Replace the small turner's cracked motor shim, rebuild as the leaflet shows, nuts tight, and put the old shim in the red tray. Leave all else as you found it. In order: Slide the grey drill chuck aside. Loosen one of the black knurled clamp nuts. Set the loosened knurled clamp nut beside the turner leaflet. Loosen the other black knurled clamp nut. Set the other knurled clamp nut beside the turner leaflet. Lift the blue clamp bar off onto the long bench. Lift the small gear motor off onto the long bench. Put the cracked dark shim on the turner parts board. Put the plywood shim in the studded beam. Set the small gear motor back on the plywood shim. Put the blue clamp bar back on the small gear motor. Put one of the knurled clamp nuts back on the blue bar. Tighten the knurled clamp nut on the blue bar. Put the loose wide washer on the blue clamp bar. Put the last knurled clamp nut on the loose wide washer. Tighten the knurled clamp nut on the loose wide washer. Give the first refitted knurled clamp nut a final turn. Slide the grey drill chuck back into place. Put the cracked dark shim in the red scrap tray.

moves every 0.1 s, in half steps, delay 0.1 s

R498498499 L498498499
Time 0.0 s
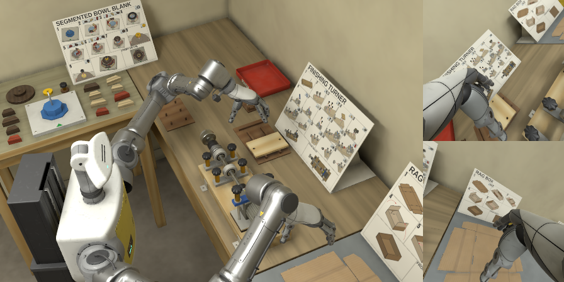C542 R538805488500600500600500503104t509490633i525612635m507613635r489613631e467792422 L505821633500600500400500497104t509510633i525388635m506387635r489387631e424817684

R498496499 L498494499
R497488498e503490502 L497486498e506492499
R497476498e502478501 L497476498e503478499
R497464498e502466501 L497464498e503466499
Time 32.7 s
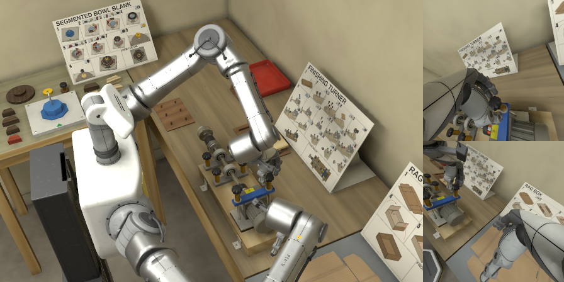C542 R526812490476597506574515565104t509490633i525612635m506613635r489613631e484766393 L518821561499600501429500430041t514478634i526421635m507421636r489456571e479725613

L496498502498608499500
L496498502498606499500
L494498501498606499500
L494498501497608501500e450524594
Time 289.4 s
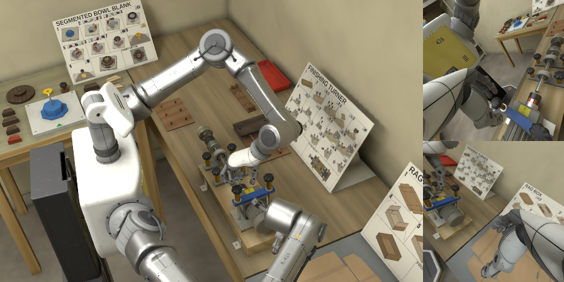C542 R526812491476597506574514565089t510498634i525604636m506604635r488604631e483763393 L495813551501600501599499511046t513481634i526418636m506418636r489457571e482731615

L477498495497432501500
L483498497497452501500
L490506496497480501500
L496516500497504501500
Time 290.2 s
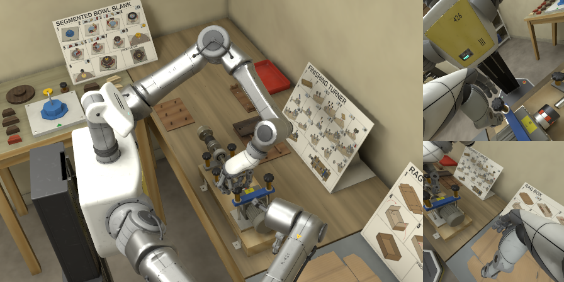C542 R526812491476597506574514565089t510498634i525604636m506604635r488604631e483763393 L492819549499600500597501523046t513481634i526418636m506418636r489457571e482734619

L496508502t501496501i500506500m500505500
Lm500505500
Lt501495500i500506500m500505500
L497498501500502500500t501494500i500506500m500505500
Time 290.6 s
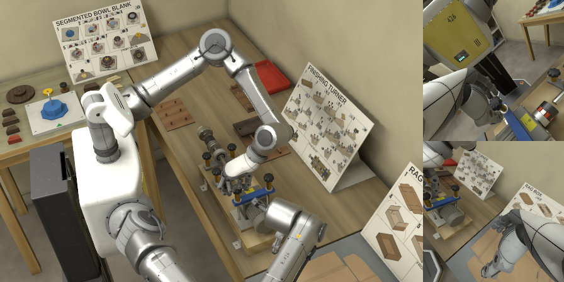C542 R526812491476597506574514565089t510498634i525604636m506604635r488604631e483763393 L492821550500600500598500520036t514476635i526424636m506424636r489457571e483735619

Li500506500m500505500
Lt501495500i499506500m500506500
Lt501495500i499506500m500506500
Lt500499500i500501500m500506500
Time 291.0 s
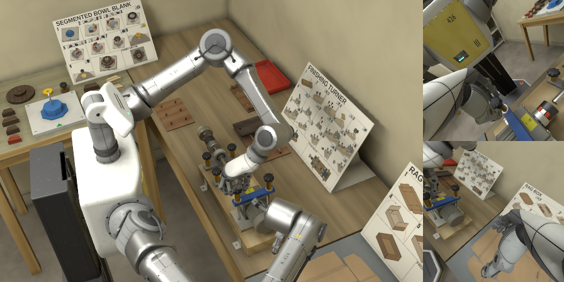C542 R526812491476597506574514565089t510498634i525604636m506604635r488604631e483763393 L492821550499600500598501519025t515472635i526430636m506430636r489457571e483735618

Lt501484496i499509497m500507497r500499499
Lt503470489i498516494m500513493r500500497
Lt503469488r500500497
Lt503469489i497517495m499514494r500500497
Lt503470489r500500497
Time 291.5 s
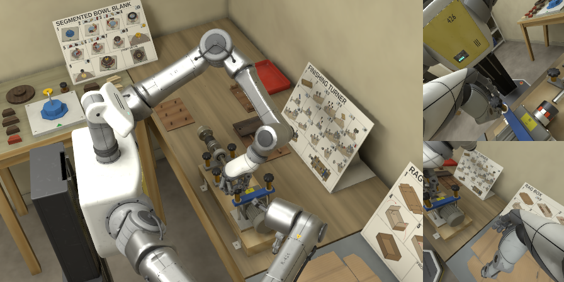C542 R526812491476597506574514565089t510498634i525604636m506604635r488604631e483763393 L492821549499600500598501519022t515469634i527431636m507432635r489457567e483735618

Lt503470489r500500497
Lt503470489m500514494r500499497
Lt503469489r500499497
L496498502498504499500t503469489r500499497
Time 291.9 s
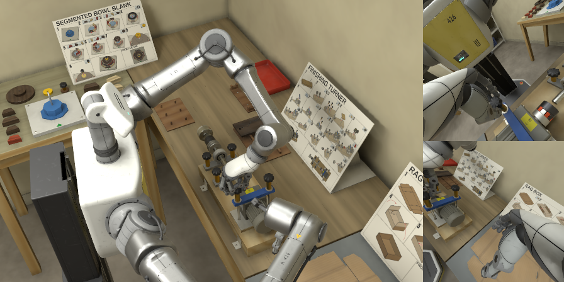C542 R526812491476597506574514565089t510498634i525604636m506604635r488604631e483763393 L492821550499600500598501519022t515470634i527431636m506432635r489456563e483735618

L496498502498522499500t503469489
L498498503501544498500t503469489i497517494r500499498
L499498502501556498500t504465486i496518493m500515493
L497498501500558500500t504462484i496521492m500518492r500498499
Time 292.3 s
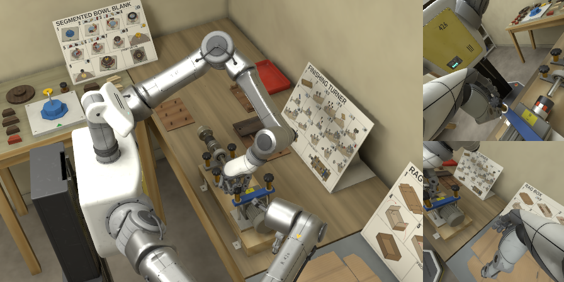C542 R526812490476597506574514565089t510498634i525604636m506604635r488604631e483763393 L492821550500600500599500488021t515469634i526431636m506432635r489454561e485735613

L497498501500558500500t505459481i496523491m500519491
L496498502500558500500t505459481
L496498502501558498500t505459481e508492456
L496498502501558498500t505459481
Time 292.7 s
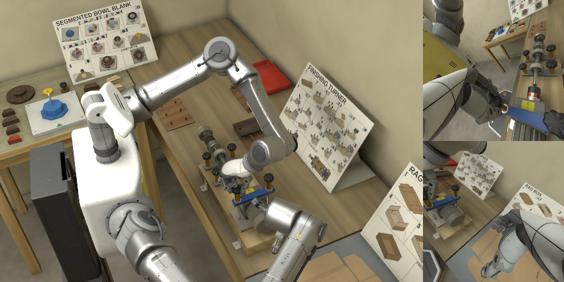C542 R526812491476597506574514565089t510498634i525604636m506604635r488604631e483763393 L492821549500600500586500449021t515469634i528432636m507432635r489453560e487734605

L498498503501560498500t505459481m499520490
L498498503500558500500t505459481
L499498502500558500500t505459481e500486469
L499498502500558500500t505459481
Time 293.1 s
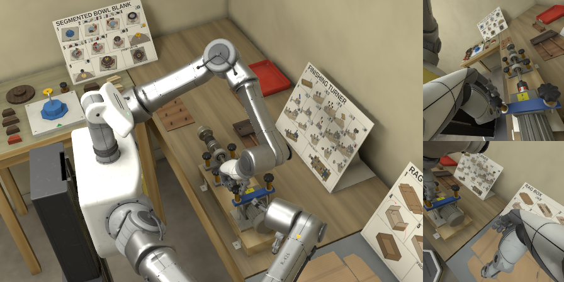C542 R526812491476597506574514565089t510498634i525604636m506604635r488604631e483763393 L492821550499600500562500421021t515469634i527432636m506432635r489453560e487732599

L497498501501558498500t505460481
L499498502499558497500t505460481
L499498502498558499500t505460481
L498498503500558500500t505460481
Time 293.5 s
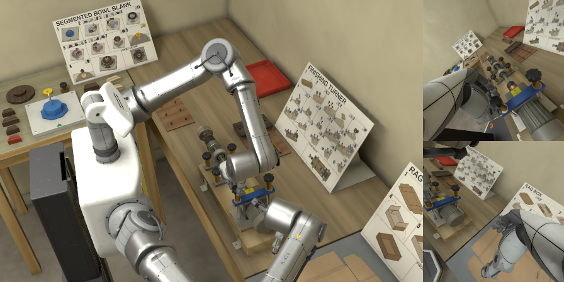C542 R526812491476597506574514565089t510498634i525604636m506604635r488604631e483763393 L492821550500600500525500403021t515469634i527432636m506432635r489453560e486729595

L499498502500558500500t505460481
L497498501500558500500t505459482e490480494
L499498502500560500500t505460482
L499498502500560500500t505460482
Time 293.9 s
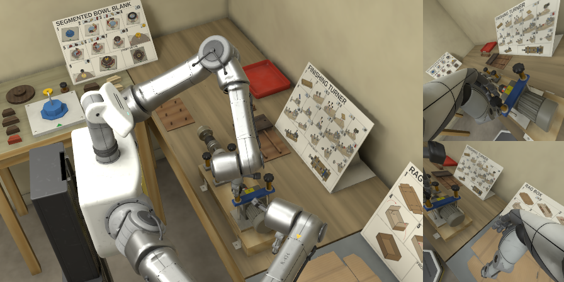C542 R526812491476597506574514565089t510498634i525604636m506604635r488604631e483763393 L492821550499600500483500401020t515469634i527432636m506432635r489453560e484725594

L499498502498558499500t505460481
L499498502498556499500t505460481i495523490
L497498501500544500500t504460481
L497498501500530500500t504460482
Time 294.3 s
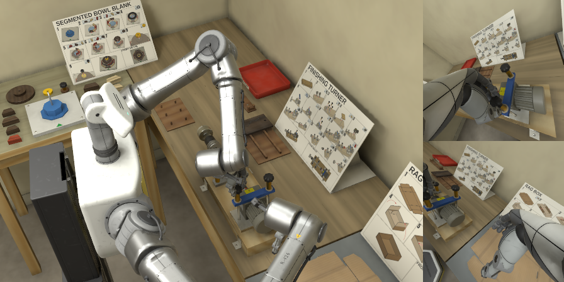C542 R526812491476597506574514565089t510498634i525604636m506604635r488604631e483763393 L492821550500600501447500415020t515469634i528432636m505432635r489453560e483723597

L497498501500524500500t504460482
L497498501498522499500t504460482
L497498501498522499500t504460482
L497498501500522500500t504460482
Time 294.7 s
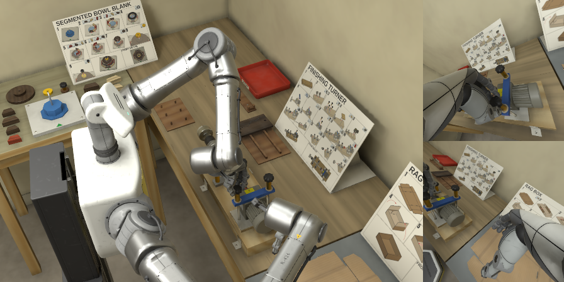C542 R526812491476597506574514565089t510498634i525604636m506604635r488604631e483763393 L492821550500600500437500423020t515468634i528433635m505432635r489453560e482722599

L499498502500522500500t504460482
L497498501500522500500t504460482
L497498501500500500500t504460482
Lt504460482
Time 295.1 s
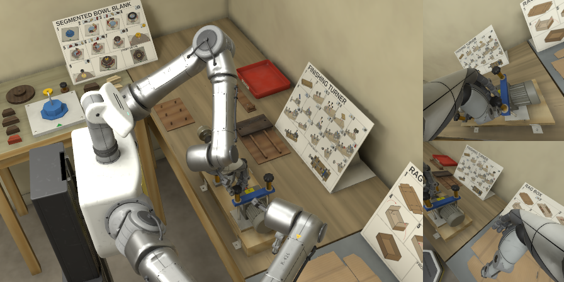C542 R526812491476597506574514565089t510498634i525604636m506604635r488604631e483763393 L492821550500600500431500428020t515468634i528432635m505432635r489453560e481722600

Lt504460482
Lt504460482
Lt504460482
Lt504460481i494523490
L497498501500514500500t504460481
L497498501500532500500t504460481
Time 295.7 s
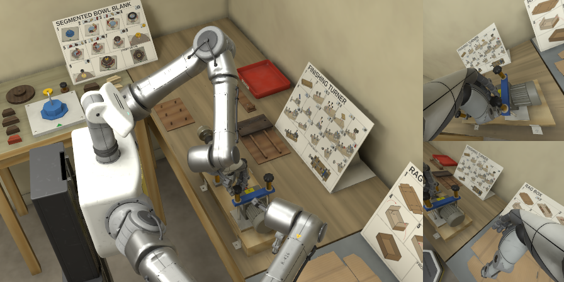C542 R526812491476597506574514565089t510498634i525604636m506604635r488604631e483763393 L492821550500600501432500427020t515468634i528432635m505432635r489453560e481722600

L497498501498542499500t504460481
L497498501498546499500t504460482
L497498501500534500500t504460482
L497498501500518500500t504460482
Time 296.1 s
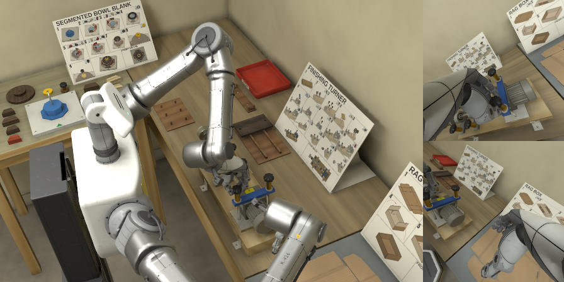C542 R526811491476597506574514565089t510498634i525604636m506604635r488604631e483763393 L492821550500600501414500449020t515468634i527432636m505432635r489453560e480721605

Lt504460482
Lt504460482
Lt503464485i496522491m501519491
L497498501500498500500t501483495i498510497m501509497
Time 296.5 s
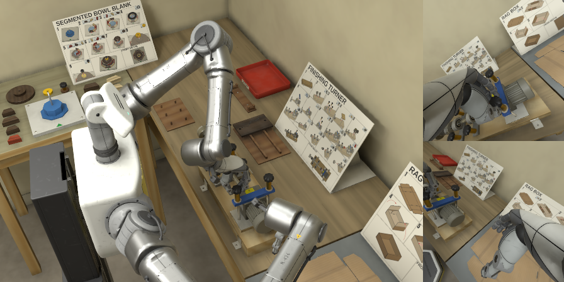C542 R526812491476597506574514565089t510498634i525604636m506604635r488604631e483763393 L492821550500600500414500450020t515468634i527432636m505432635r489453560e480721605

L497498501500492500500t500501500i499500500m500500501
L497498501500488500500i500499500m500499500
L497500501500488500500
L497500501500490500500t500500499i500500499m500499499
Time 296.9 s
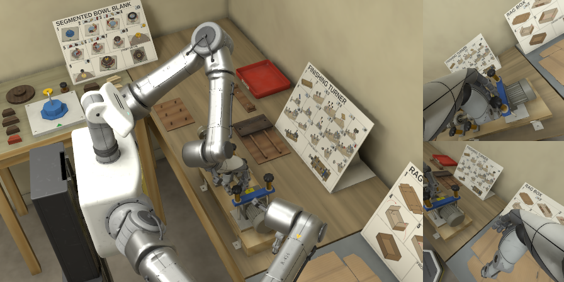C542 R526812491476597506574514565089t510498634i525604636m506604635r488604631e483763393 L492821550500600501419500442025t515471634i527430636m504430636r489453560e480721603

L497500501500492500500t500501500i499499500m500498500
Lt499505500i499495500m500494500r500501502
L498498503t499507500i499491500m501490500r500502505
L498486503t499508500i499489499m502488499r500501506
